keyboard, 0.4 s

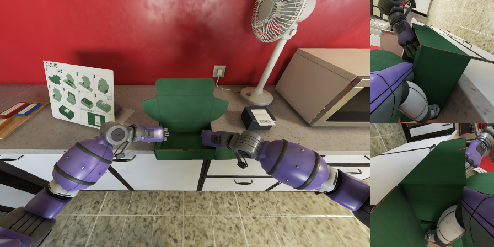R 113 478 367, 7 68 73, -100 2 8, 0, tips 12 33 125, 20 45 124, 4 48 123, -13 48 121. L -120 470 365, 4 79 62, -100 4 2, 5, tips 15 -38 123, 21 -57 124, 4 -58 123, -12 -58 122. Base. Head 0 46. Camera 1386, 0 72 69, 100 0 0

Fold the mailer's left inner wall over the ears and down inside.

L> f11 s1 i8 q1 j2 x4 thumb 0 1 1 index 0 1 0 middle 0 -3 2
